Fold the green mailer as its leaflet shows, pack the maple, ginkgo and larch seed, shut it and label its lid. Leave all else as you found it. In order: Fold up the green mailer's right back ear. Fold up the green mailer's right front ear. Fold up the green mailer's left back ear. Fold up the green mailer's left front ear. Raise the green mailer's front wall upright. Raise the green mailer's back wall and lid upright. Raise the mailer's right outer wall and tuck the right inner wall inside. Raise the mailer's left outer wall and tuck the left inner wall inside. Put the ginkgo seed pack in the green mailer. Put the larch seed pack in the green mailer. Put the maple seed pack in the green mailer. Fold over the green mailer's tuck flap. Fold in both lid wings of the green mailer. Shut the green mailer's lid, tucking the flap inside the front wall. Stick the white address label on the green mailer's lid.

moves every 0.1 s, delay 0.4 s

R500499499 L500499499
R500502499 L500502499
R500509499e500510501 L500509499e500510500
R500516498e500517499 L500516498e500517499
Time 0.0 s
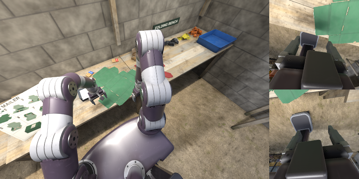C556 R507677343500600499580500560094e510552326 L427682340500600499580501559094e433572294 E463557

R500518498e500519497 L500518498e500520499
R499513499e500514498 L499513499e500515500
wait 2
L500499498
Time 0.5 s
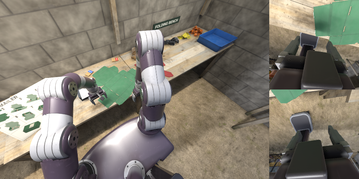C557 R507677343500600499580500560094e510552326 L427682340500600499580501559094e433573294 E463557

hold
hold
hold
B500495502
B500487505
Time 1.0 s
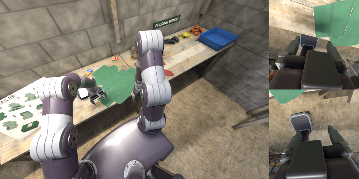C556 R507677343500600499580500560094e510552326 L427682340500600499580501559094e433573294 E463557

B501477508
B501469511
B502460514
B502453517
B502446519
B502441521
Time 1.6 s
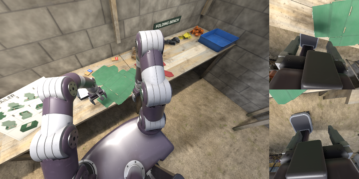C556 R507677344500600500580500560094e512552329 L427682340500600499580500559094e435573296 E463557

B503436523
B503433524
B503431525
B504430525
R500499498 B504429525
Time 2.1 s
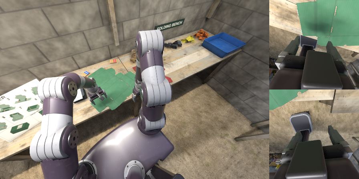C556 R507677344500600499580500560094e512552329 L427682340500600499580501559094e435573296 E463557

B503432524
B503435524
B503438523
B502443521
B502448518
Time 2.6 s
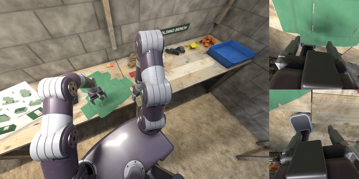C557 R507677343500600499580501560094e511552328 L426682340500600499580501559094e435573296 E463557

B502455516
B502463513
B501471511
L499499498 B500481507
B500489504
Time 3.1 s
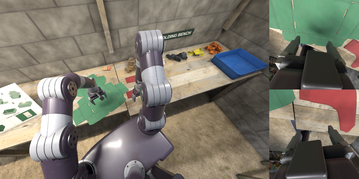C557 R506677343500600499580501560094e510552327 L426682339500600499580501559094e433572295 E463557

hold
hold
hold
hold
hold
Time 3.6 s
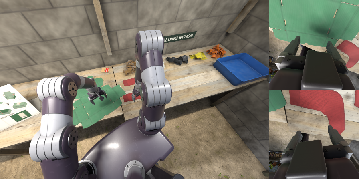C557 R506677343500600499580501560094e509552325 L426682339500600499580501559094e432572293 E463557

E502500
E519497
E548493
E582489
E607486
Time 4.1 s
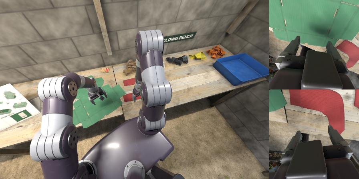C557 R507677343500600499580500560094e510552326 L427682340500600499580501559094e433573294 E463557

E615485
E603486
E572490
hold
hold
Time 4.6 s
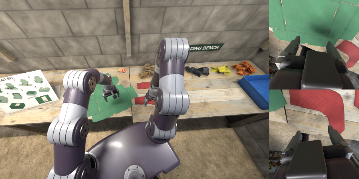C554 R543678333500600499595500530094e540553316 L466683356500600499595501530094e457573311 E482554

hold
hold
hold
hold
R493505518501497500489 L486512507
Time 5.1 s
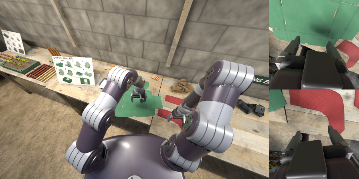C551 R572679314500600499600500500094e564553298 L506684359499600499600501499094e483574319 E500552

R488512537502495499478 L472524515
R485515547502494499500 L465532520
R484515548503495499489 L465531520
R485515547503497500500 L466531518501499500500
R485515545503498500489 L468528516
R485514545503499500500 L474523513502500500500
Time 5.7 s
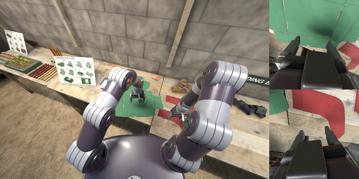C551 R569683326501600501600499505072e561558306 L497692364499600499600501499094e479581325 E500551

R485514546504500500489 L481517510
R485515547504500500500 L489509505
R486515547504501500489
R486514546 L499499500
R486514546503502501489
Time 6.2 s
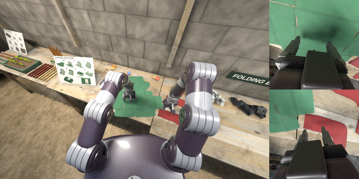C551 R563690347501600504600499508040e556569319 L484705372500600500600500499094e472592332 E500551

R485515547504503501500
R486515546504503501491
R486515546504503501500
R486514545503503501494
R488511536503503501500
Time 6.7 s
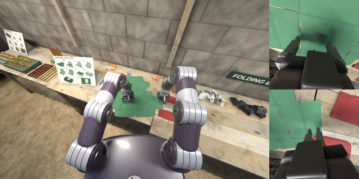C551 R556699372501600508600499506017e551584330 L482707373500600500600500499094e471593332 E500551

R492507526
R496503514502501500500
hold
hold
hold
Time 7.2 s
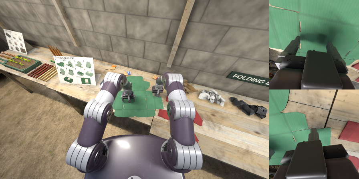C552 R549706393500599512600500500000e547601336 L483707372500600500600500499094e471593332 E500551

hold
hold
R499499498 L499498499
R499498498
hold
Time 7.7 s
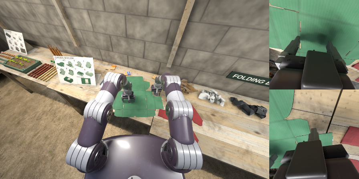C552 R549707396500599514600500500000e547602337 L482707373500600500600500499094e471593332 E500551

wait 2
R500506500 L500506498
R501513502 L501513497500500499500
R500514501 L501515497
R499509500 L500512499
R499503499501500500500
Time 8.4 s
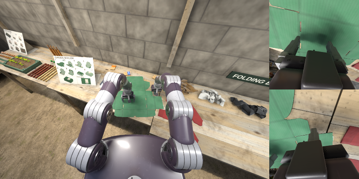C552 R549707396500599514600500500000e547603337 L482707373500600500600500499094e471593332 E500551

R499503499 L500507499
hold
hold
R496503499 L500507499500500499500
R494502499 L500508499
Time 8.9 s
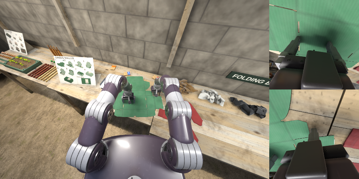C551 R549711397500599515600500500000e547607338 L483711373500600500600500500094e472597334 E500551

R491502499
R489501499
R491498500
R494494500
R495488500
R493484500
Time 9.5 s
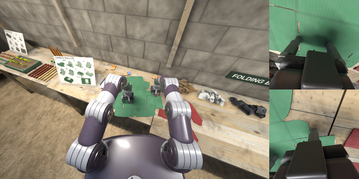C551 R547711397501599514600499500000e545607339 L482711373500600500600500500094e471597335 E500551

R491481499
R489481499
R486481499
R483482499
R481485499
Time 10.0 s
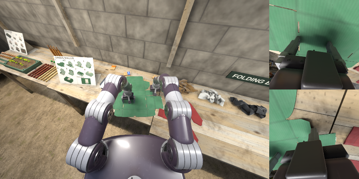C551 R546707397501599514600499500000e544602338 L482711373500600500600500500094e471597334 E500551

R479488499
R476492499
R474495500
R472500500
R470507500
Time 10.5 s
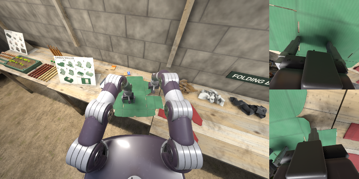C551 R539697398501599514600499500000e540595336 L483711373500600500600500500094e471597334 E500551

R470515500
R472521500
R477523499
R484523499
R492519500
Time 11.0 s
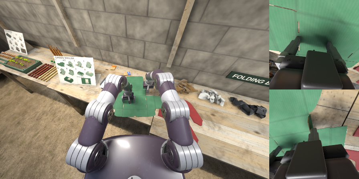C551 R525698397501599514600500500000e532598336 L483711373500600500600500500094e472597334 E500551

R500512500
R517495500
R533481499
R541475493
R540479484499500500500
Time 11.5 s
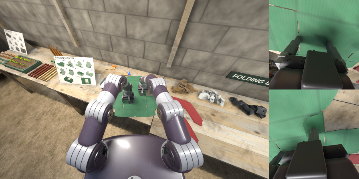C551 R517708397500599514600500500000e528607337 L483711373500600500600500500094e472597334 E500551

R531490470497499500500
R523501458495499499500
R517507452495499499500
R516508451495500499500
R516509451495500499500
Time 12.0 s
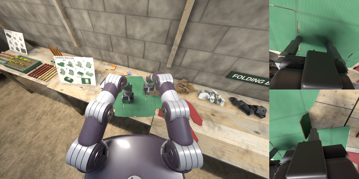C551 R533700393500599514600500500000e538593335 L483711373500600500600500500094e471597334 E500551

R517509452495500500500
R517508451496500500500
R516508452496501500500
R512507461496501500500
R509505472497501500500
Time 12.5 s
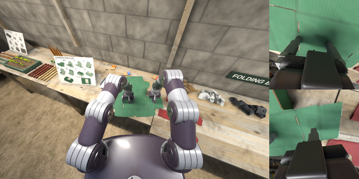C551 R542704368500600506600499501000e544585330 L483711373500600500600500500094e472597334 E500551

R505502485
hold
R500500500499500500500
hold
hold
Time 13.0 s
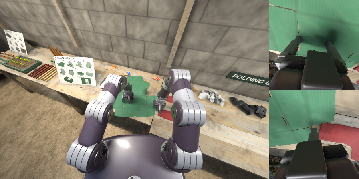C551 R549707348500600501600500500000e548583328 L483711373500600500600500500094e471597334 E500551

hold
hold
hold
R499500501
hold
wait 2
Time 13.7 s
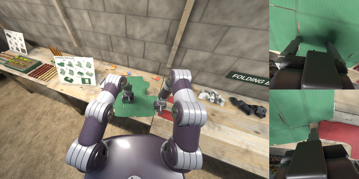C551 R549707348500600500600500500000e548583328 L483711373500600500600500500094e472597334 E500551

R499506500 L500509499
R498512501
R498513501
R498509502
R497505500
R495504500
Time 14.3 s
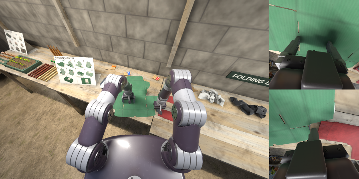C551 R549709348500600500600500500000e548585329 L483711373500600500600500500094e472597335 E500551

R492504500500500500500
R490503500
R491500500 L500509499
R493496500
R495490501
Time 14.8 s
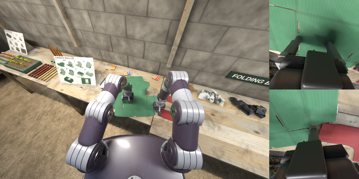C551 R548711349500600500600500500000e547587330 L482711374500600500600500500094e471597335 E500551

R494484501
R491481501
R489481501
R486481501
R483483501
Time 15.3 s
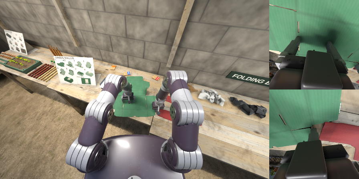C551 R546709348501600500600499500000e545584328 L482711373500600500600500500094e471597335 E500551

R480485501
R477488501
R475493501
R473497501
R471501501
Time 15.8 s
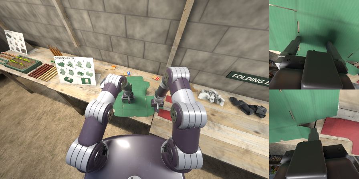C551 R541699349501600500600499500000e541575324 L482711374500600500600500500094e471597335 E500551

R469507500
R469515499
R472520500 L498507500501500499478
R478523500 L493493504502502499500
R484523500 L484481510504504498468
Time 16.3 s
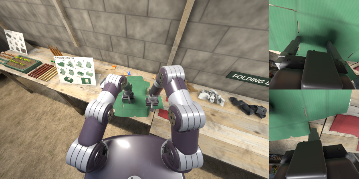C551 R529697349501600500600499500000e532575323 L483711373500600500600500500094e472597335 E500551

R491519499 L472480519505502498500
R500511498 L460490524505499499479
R518494498 L454499528504497500500
R535480500500498500510 L454501530505498500480
R538475505500491500508 L454502530505498501500
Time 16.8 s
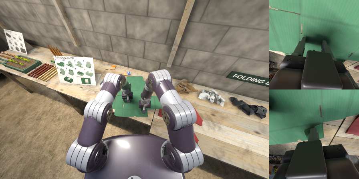C552 R517708348501600500600499500000e524585325 L478706375501600503600499496052e467592333 E500551

R530478510500484500508 L456501528505499502489
R516486515500477499500 L463500523504499501500
R503493519500472499515 L473500516503500501500
R496498520500470499500 L485500509
R495499521500469499511
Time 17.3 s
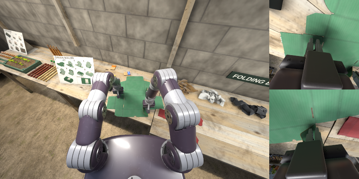C551 R529702349500600500600500508006e534578324 L455706391502599510600498500000e451598337 E500551

R495500520500470500500
R494500519500470500514
R493502517500470500500
R491504516501470500516 L500500499
R490507514501470500500
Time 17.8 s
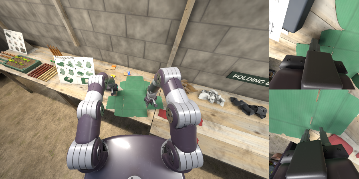C552 R530699360500600500583500556038e535581326 L446707397501599514600499500000e448601338 E500551

R489508512501470500517
R489510510501470500500
R488511508500471500509
R490510505500476500500
R493507504501483500500
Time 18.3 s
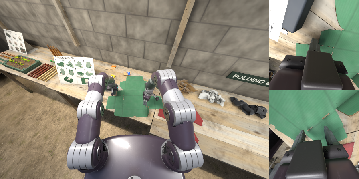C552 R525702368500600500542500591082e532587330 L446707397500599514600500500000e448602338 E500551

R496503501501491500500
hold
hold
hold
hold
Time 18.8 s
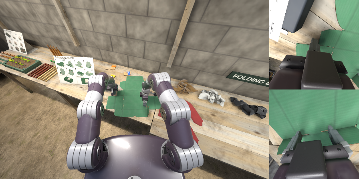C552 R520707372500600500500500600094e529593331 L446707397500599514600500500000e448602338 E500551

hold
R501499499 L501499499
hold
R501499498
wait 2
R499506499 L501505500
R498513499500501501500 L502510501
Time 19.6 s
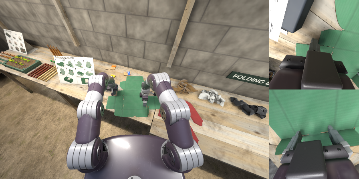C552 R520707372500600500500500600094e529593331 L446707397500599514600500500000e448602338 E500551

R499515499 L502512500
R500513499 L502509499
L504505499
R501508499 L506502500
L508501500
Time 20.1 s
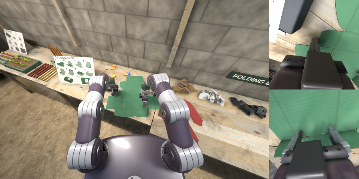C552 R520710372500600500501500600094e529596332 L447710397500599514600500500000e448605338 E500551

L509500500
L507497500
L505493500500500500500
L505487500
L506484500
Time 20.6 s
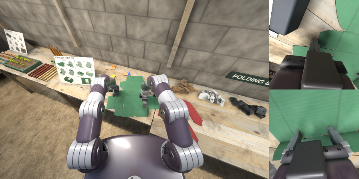C551 R520711373500600500501500600094e529597334 L449711398500599514600500499000e450607340 E500551

L509482499
L511481499
L514481499
L516482499
L519484499
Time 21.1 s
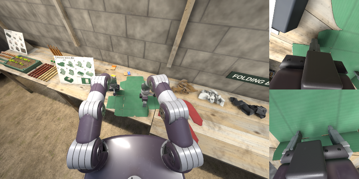C551 R520711373500600500501500600094e529597334 L450706398500599514600501499000e451601339 E500551

L521487499
L523492499
L525495500
L528500500
L531507500
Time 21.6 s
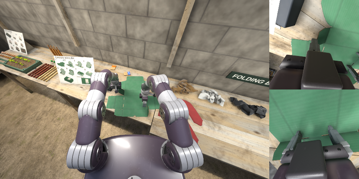C551 R520711373500600500501500600094e529597334 L457697398499599514600501499000e455594337 E500551

L531515500
L529521499
L523524500
L516523500
L508519500
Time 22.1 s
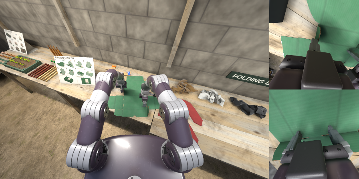C551 R520711373500600500501500600094e529597334 L470697398500599514600500499000e463597337 E500551

L500512500
L483495500
L467480499
L459474494
L461480484498501500500
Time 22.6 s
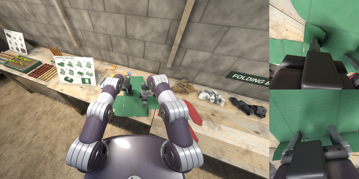C551 R520711373500600500501500600094e529597333 L479708398500599514600500499000e467607338 E500551

L469490471497501501500
L478502458496501501500
L482507452495501501500
L483508451495500501500
L483508451495500501500
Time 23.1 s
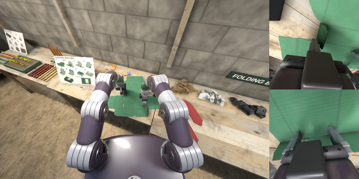C551 R520711373500600500501500600094e529597334 L462700394501599513600500499000e457593336 E500551

L484509452495500500500
L483509452495500500500
L484508453496499500500
L487506461497499500500
L491504472497499500500
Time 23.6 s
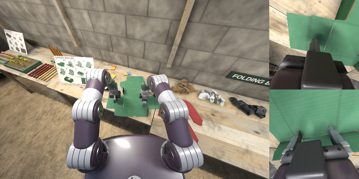C551 R520711373500600500501501600094e529597334 L453703369500600506600500498000e452584332 E500551

L495502485
L498501494
hold
hold
hold
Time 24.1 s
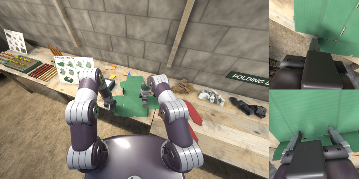C551 R520711373500600500501500600094e529597334 L446707350500600501600500499000e447582330 E500551

hold
L501500501
hold
L501500501
hold
hold
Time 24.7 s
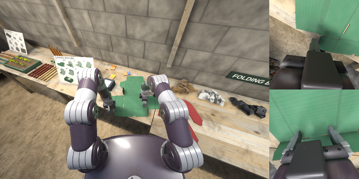C551 R520711373500600500501500600094e529597334 L446707349500600500600500499000e447582330 E500551

hold
R500509499 L501506501
L502512501
L502514501
L502510501
L504505501
L506503501
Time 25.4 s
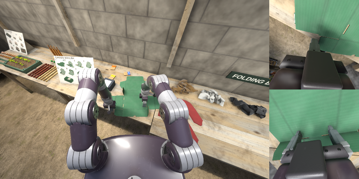C551 R520711373500600500501500600094e529597334 L446709350500600500600500499000e447585331 E500551

L509503500
L510503500
L509500500
L506495501
L505489501
